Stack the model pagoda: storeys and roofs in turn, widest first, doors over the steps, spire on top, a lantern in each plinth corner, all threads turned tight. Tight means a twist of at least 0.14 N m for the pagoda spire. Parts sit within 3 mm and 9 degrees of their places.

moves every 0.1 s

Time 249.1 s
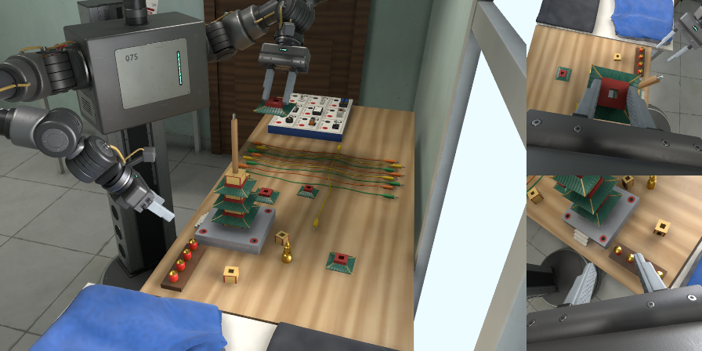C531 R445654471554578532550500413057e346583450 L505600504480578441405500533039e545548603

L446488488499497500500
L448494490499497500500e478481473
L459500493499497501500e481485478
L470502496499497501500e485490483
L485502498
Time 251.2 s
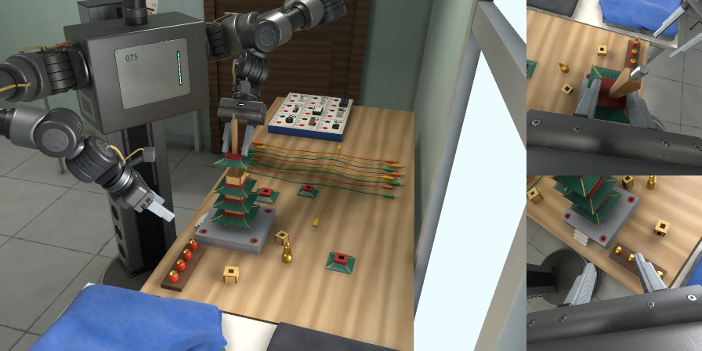C531 R445654471554578532550500413057e346583450 L483635500483577439404500527039e541561578

L500523501
L500515501
L500507500
hold
hold
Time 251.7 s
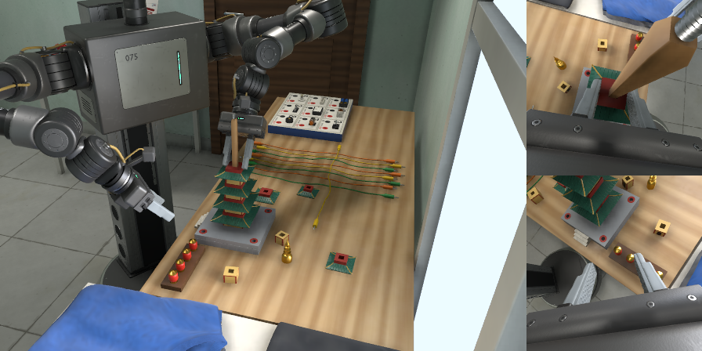C531 R445654471554578532550500413057e346583450 L483642500483577439404500527039e543566576

L500501500501500500517
hold
hold
hold
hold
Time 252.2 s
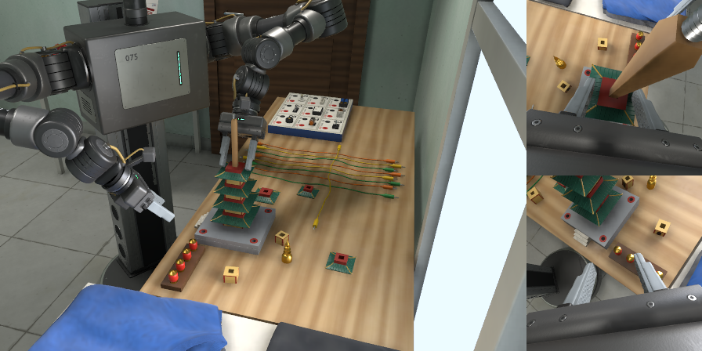C531 R445654471554578532550500413057e346583450 L483642500483578440404500527056e542566576

hold
R500498501 L500497501
R503486502501501498500 L501486506e499486508
R506471503502502496500 L503474511e500477517
R508455505502502494500 L506465515499501500500e503475526
R510445507503503494500 L509462517498503500500e507480533
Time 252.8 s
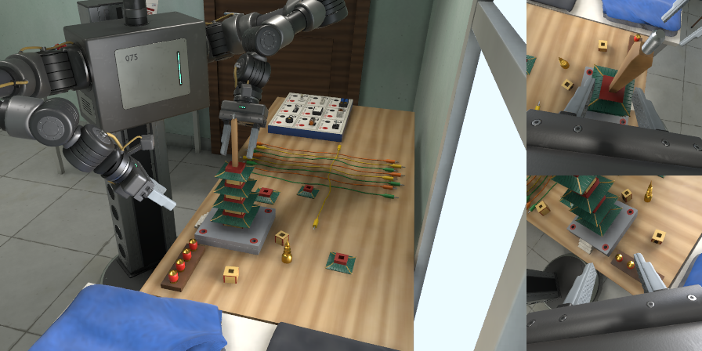C531 R447644472559574532548500412057e344580451 L484633503483578439404500527056e543559582

R512442508504503493500 L516460516495507501500e516491546
R512443507504503493500 L523458515493511503500e522502556
R512442506504503493500 L530455514491514504500e524511564
R512442507503503493500 L531453514490515505500e519514560
R511444507503503493500 L530454515490515505500e515516555
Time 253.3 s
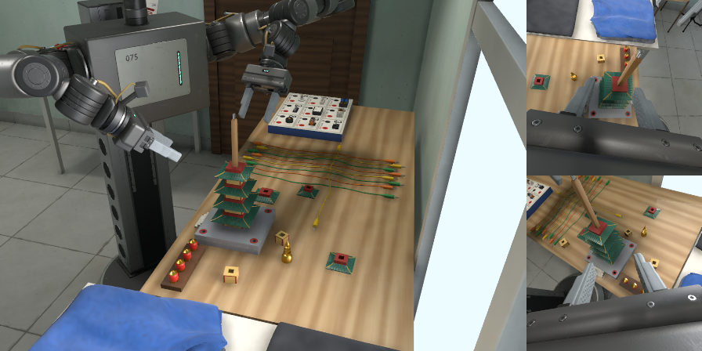C531 R453615475569565533543500410057e341571454 L496612511467568435411500545056e552560609

R510447506503503493500 L528455514490514506500e510514546
R508458504503503494500 L523464511492512505500
R506470503502502496500 L516475508495508504500
R503484501 L508487504497505502500
hold
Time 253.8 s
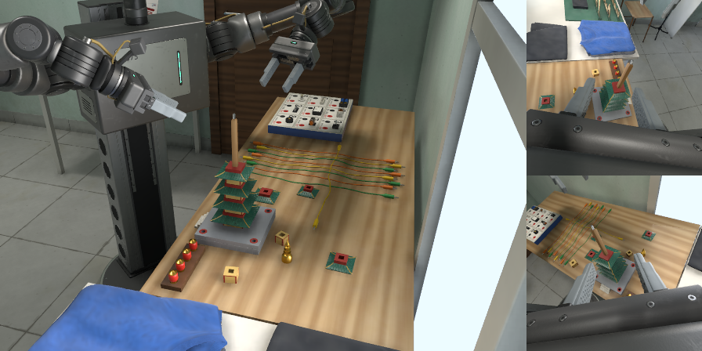C531 R457595477575558532539500408057e341566456 L506595516451557435420500560056e555565624

hold
R500500500 L500500500
L500500500
B500500497
B500500490
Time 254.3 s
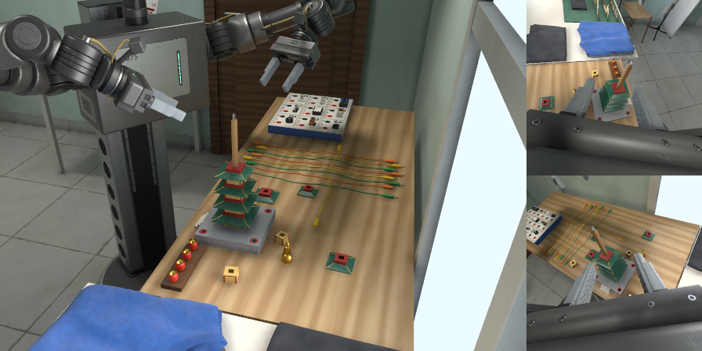C531 R456595477575558532539500408057e340566456 L506595516450557435421500561056e555565624

B500500480
L499500499 B499500469
R498500499 B499500458
L498500499 B499500448
R498500500 B499500441
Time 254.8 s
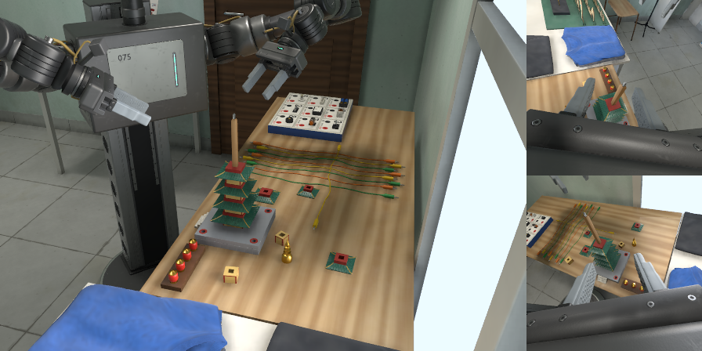C531 R438595471579558521525500403057e323566465 L493595502441557443430500571056e557565605

R499500500 L499500499 B498500433
B498500427
B498500424
R499500500 B498500420
R499500500 B498500417
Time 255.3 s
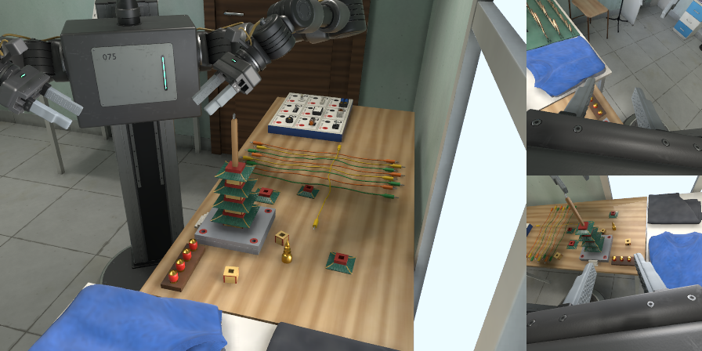C531 R406595467582558501501500400057e290566492 L467595484429557459450500586056e553565564

B498500418
B498500418
B498500422
B498500426
B498500432
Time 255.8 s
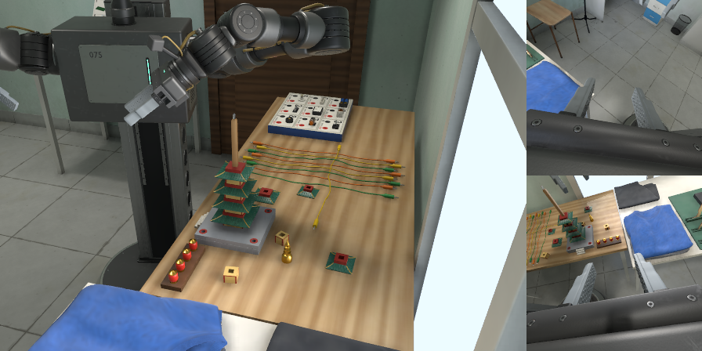C531 R364595474578558475469500405057e265566531 L428595471420557483479500598056e537565523

B499500439
B499500447
R502500500 B499500455
B499500467
B499500476
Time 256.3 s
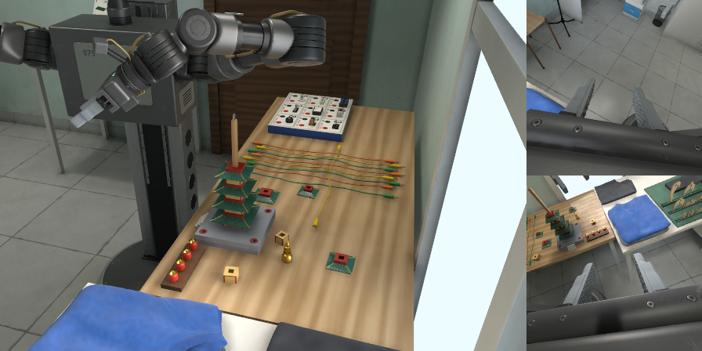C531 R344595483573558462454500411057e255566557 L406595469418557497496500600056e521565501

L502500500 B499500487
R502500499 L503500500 B502500496
B510500501
R501500498 L501500499 B522500501
B533500501
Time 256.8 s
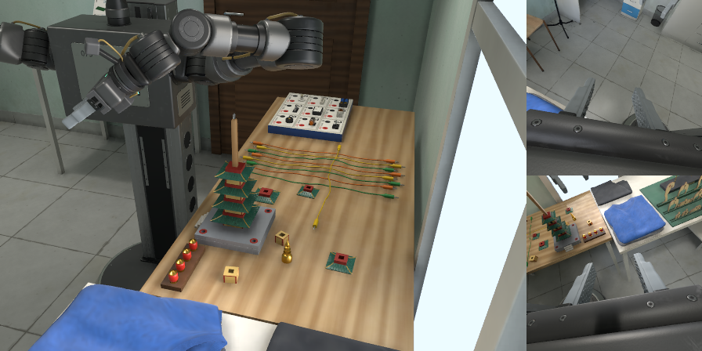C531 R343595481572558461453499412057e253566557 L404595466418557497497501600056e518565494

B543500502
B552500502
B559500502
B564500501
B567500501
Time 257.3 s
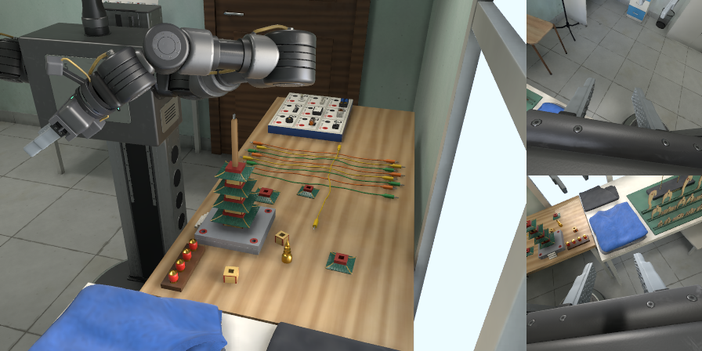C531 R335595449572558462453500412057e247566529 L397595434418557497497500600056e512565467

B567500501
B568500501
B565500501
B560500501
B553500501
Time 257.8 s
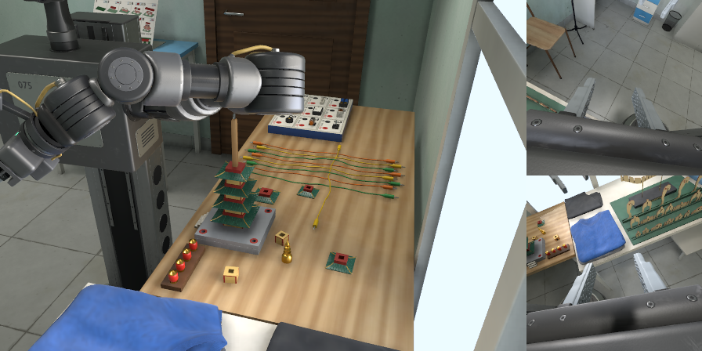C531 R329596417572558462453500412057e239566495 L390596403418557497497500600056e505565434

B545500501
B535500501
B524500500
B514500500
B504500501
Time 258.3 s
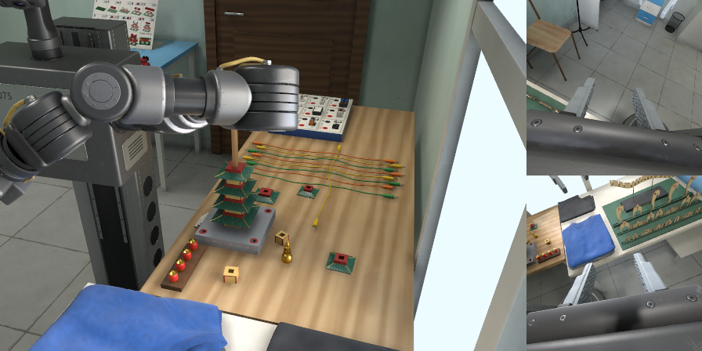C531 R325596401572558462454500411057e235566478 L387596387418557497496500600056e501565418

B499500506
B498500513
B498500521
B498500528
B497500535
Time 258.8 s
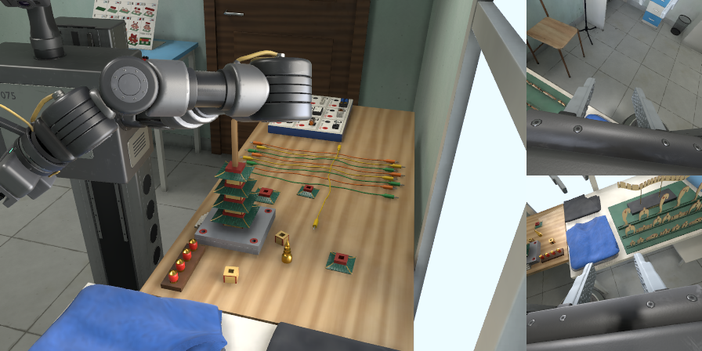C531 R334595398575558467460500408057e238566470 L396595389419557491489500599056e507565426

R502500500 B497500542
R502499501 L502499502 B496500548
B495500554
L501500500500499500500 B495500560
B495500565
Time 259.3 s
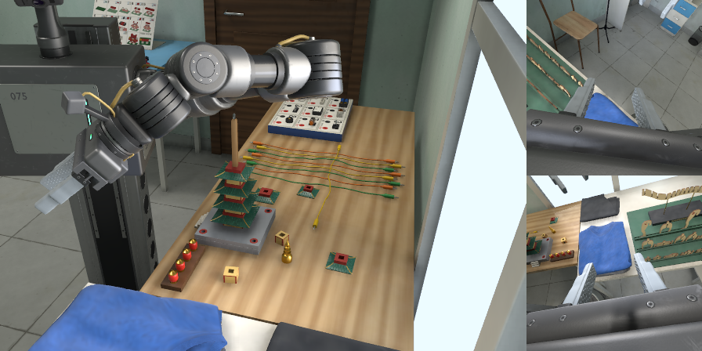C531 R358595393580558482478500402057e250566446 L422595396422557475470500595056e522565452

B494500570
L501500500 B493500574
L501500501 B493500578
R501499501 B493500580
B493500584
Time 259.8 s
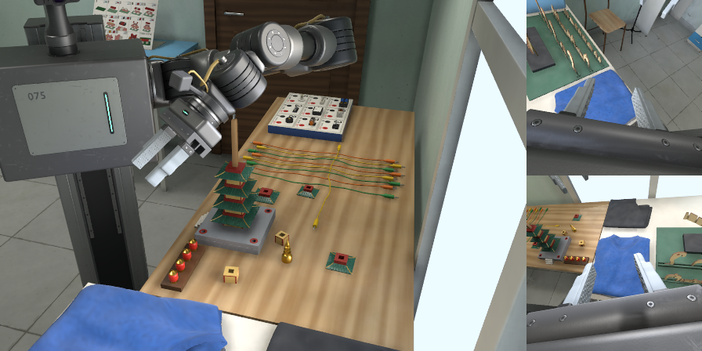C531 R395595395581558505506500400057e275566416 L455595415432557454444500583056e535565496

B493499584
B493499587
R500500501 B493499587
B493499587
B492499586
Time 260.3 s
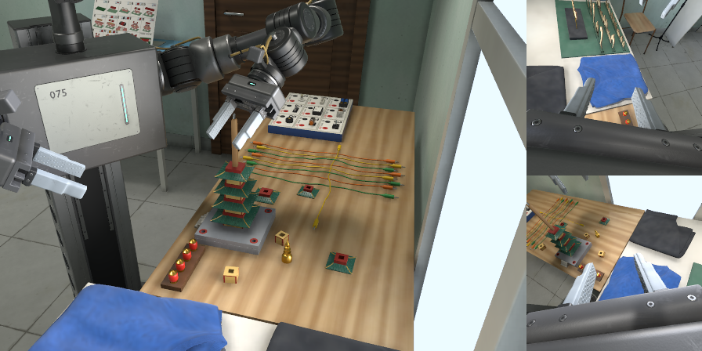C531 R433595408576558531537500407057e313566390 L484595446450557435421500561056e535565548

B492499584
B493499583
B494499579
B493499578
B493500574
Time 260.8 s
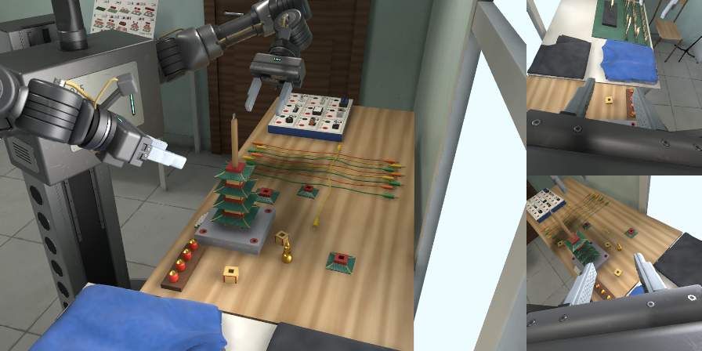C531 R464595431563558551563500422057e354566379 L501596482471557423406500535056e520565595

B494500568
B495500563
B495500559
B496500554
R499500499 B496500548
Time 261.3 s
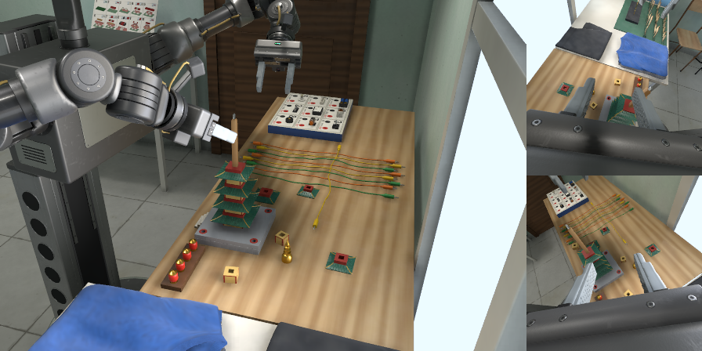C531 R481595453551558564578500438057e387566378 L506595511488557419401500514056e499565627

B497500541
L499500499 B497500534
L499500498 B498500527
L500500498 B498500520
B499500513
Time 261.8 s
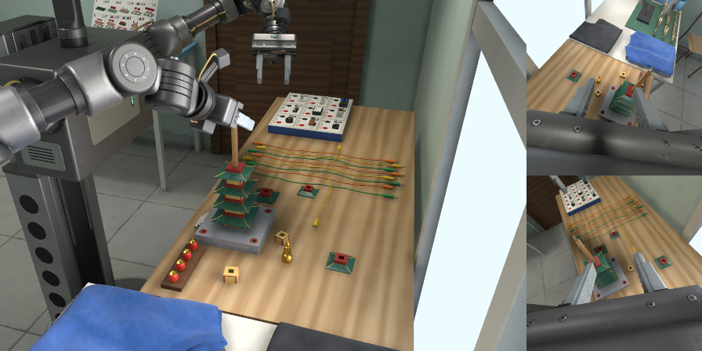C531 R488595465544558569585500447057e404566381 L506595525497557418400500503056e485565641

R499500499 L500500499500501500500
hold
hold
hold
hold
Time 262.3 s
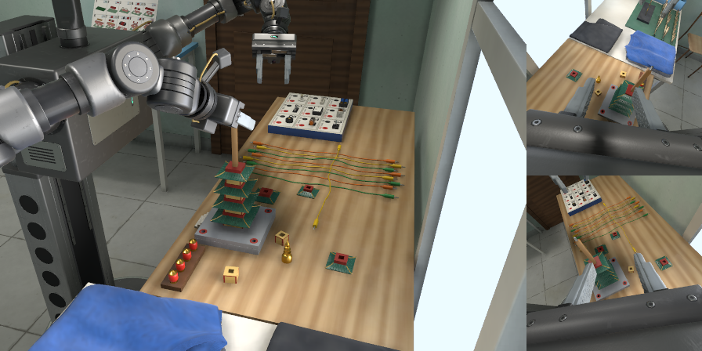C531 R488595465543558569585500447057e405566381 L506595525497557418400500504056e485565642

hold
L496512506501503500496
L492525511503506500500
L488539518504508500500
L487545522504509499500
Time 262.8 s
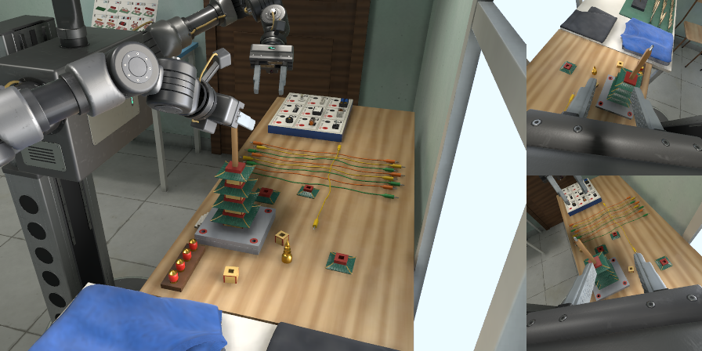C531 R488595465543558569585500447057e405566381 L504604529491560420401500511052e484569644

L486550524505511499500
L485549523505511499500e497514509
L484550523505511499500
L485550523505511499500
L486549523505511499500
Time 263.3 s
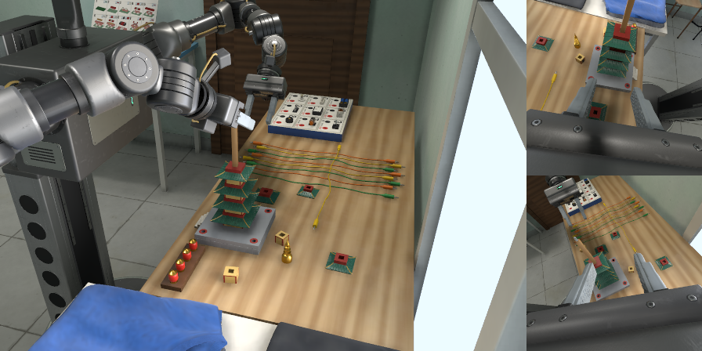C531 R488595465543558569585500447057e405566381 L496629541478566428404500529052e483578649

L486549524505511499500
L485550524505511498500
L485550524505511498500e501511501
L486549523505511498500e503511499
L486549524505511497500e503513498
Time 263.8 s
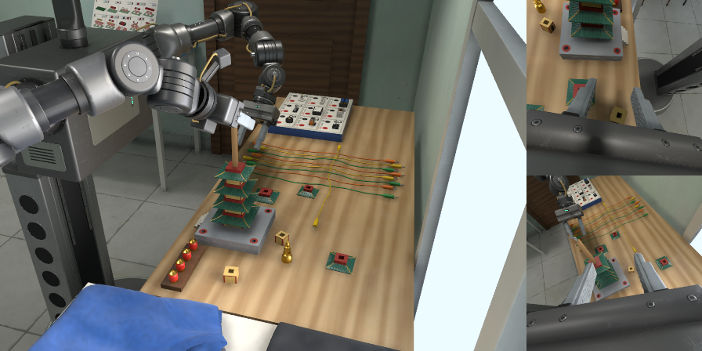C531 R488595465543558569585500447057e405566381 L488657554467573440413500549052e483585651

L487547523505510497500e504513498
L488544521504509498500
L490536517503508498500
L492525512503506498500
L497513507
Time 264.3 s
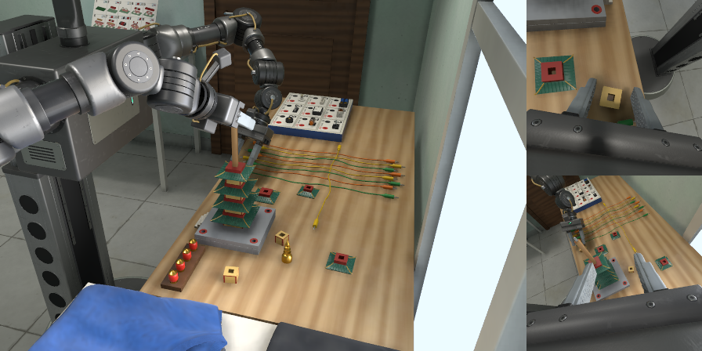C531 R488595465543558569585500447057e405566381 L483675563462578450420500561052e485592650

hold
hold
L500499500
hold
L500506500
L501518500
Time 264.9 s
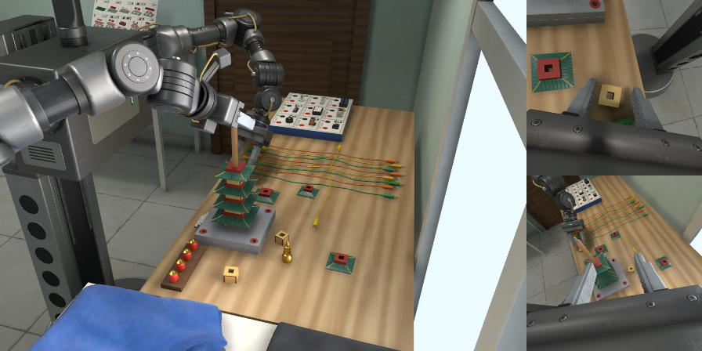C531 R488595465543558569585500447057e405566381 L483677564462578450420500560052e485592649

L501527500
L500528500
L500520500
L500510500500500500500
L500502500
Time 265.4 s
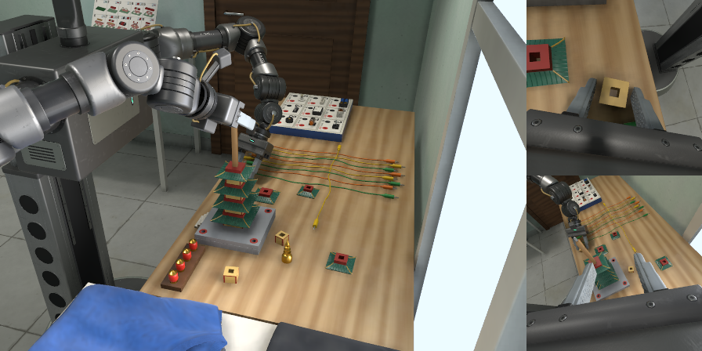C531 R488595465543558569585500447057e405566381 L484687563462578450420500561052e488598647

hold
L499499500500500500460
L500500500500500500460
L500500500500500500460
L500500500500500500460
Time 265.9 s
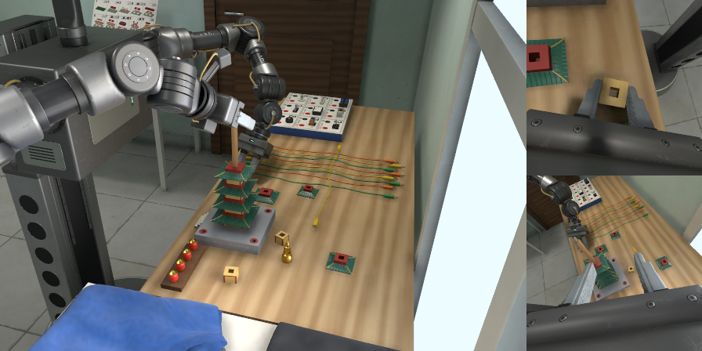C531 R488595465543558569585500447057e405566381 L484687563462578450420500561035e488598647

L500500500500500500490
L500500500500500500490
L500500500500500500490
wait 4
L500486500
L500472499
L503464495500498500500e496479506
L507467487500494500500
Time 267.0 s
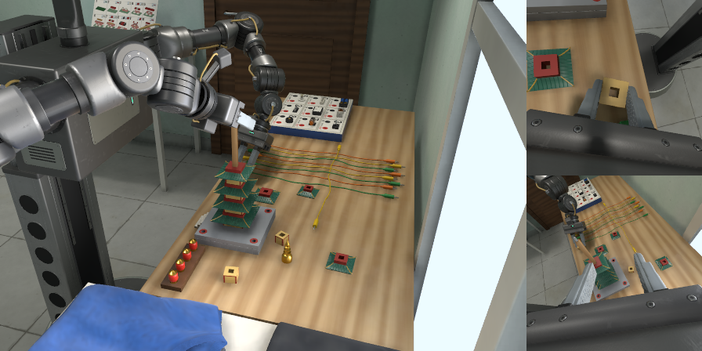C531 R488595465543558569585500447057e405566381 L484678563463578449420500560035e486593649

L516479474500489500500
L523492463500484500500
L528500457500481501500
L529502455499480500500
L529502455499479500500
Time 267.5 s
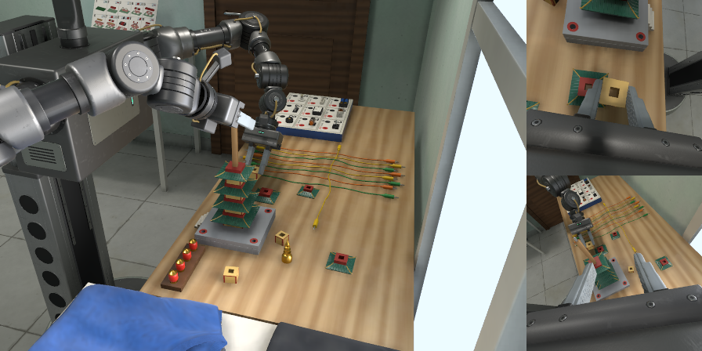C531 R488595465543558569585500447057e405566381 L495673545477578442407499537035e492593640

L528502456500479499500
L529502456500479499500e517505467
L529502456500480499500e518504466
L529503457500480500500e516506463
L528502457500479500500e515505461
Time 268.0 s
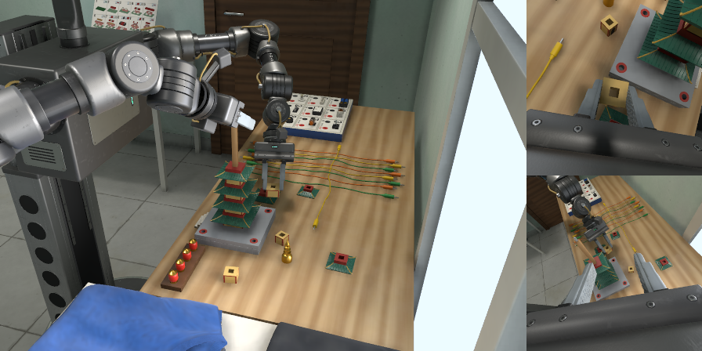C531 R488595465543558569585500447057e405566381 L509674523498578437400499502035e500596623

L529502457499479499500e514504459
L529502458500479499500e512506457
L529503458500480499500e510505453
L528503458500480499500
L527508459500480499500
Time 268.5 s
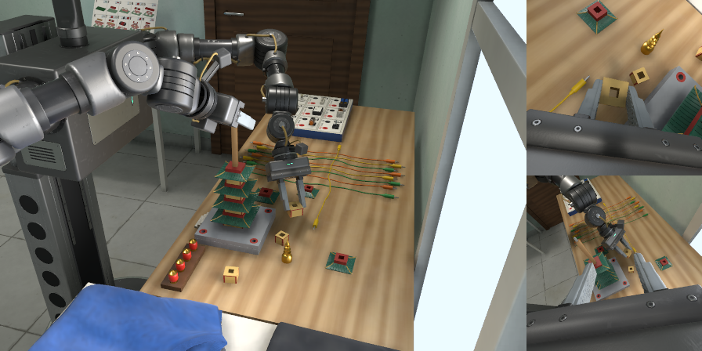C531 R488595465543558569585500447057e405565381 L524675501520578440405500467035e506598601

L525515463500482500500
L516521477500488500500
L507525492
L502522501
L500516501
